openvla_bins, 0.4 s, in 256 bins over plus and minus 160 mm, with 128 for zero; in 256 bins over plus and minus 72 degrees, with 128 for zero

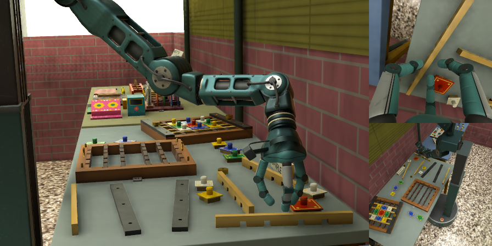R 213 168 1142, 3 98 18, -1 -18 98, 36, tips 0 -27 152, 23 13 152, -23 13 153. Base. Camera 438, -3 -98 -19

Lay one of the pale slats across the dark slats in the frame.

130 143 132 128 129 128 51 128 130 127 125 126 127 131 126 127 128 128 128
